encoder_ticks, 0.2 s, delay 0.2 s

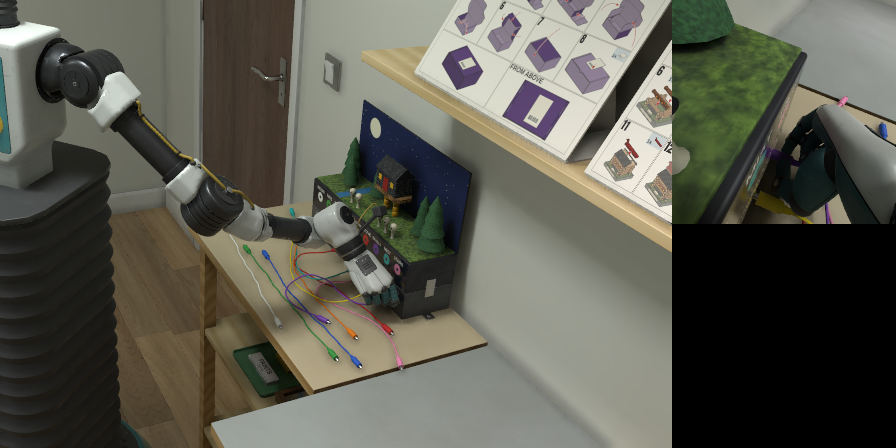R joints -5 50 58 8 -64 134, 253 -763 26, 30 -26 -92, -65 -76 0, 0, tips 17 37 106, 18 57 108, 6 45 62, -10 43 56, -22 42 51. Torso joints 424. Base. Camera -1311 -1096 1067, 84 25 -47, 33 -94 8
1996,2612,2710,2144,1325,3575,0,17,37,106,18,57,108,6,45,62,-10,43,56,-22,42,51,424,0,0,2048

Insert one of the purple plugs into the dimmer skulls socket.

1994,2612,2713,2145,1323,3576,10,17,29,106,18,65,108,6,44,66,-10,41,59,-22,41,53,424,0,0,2048
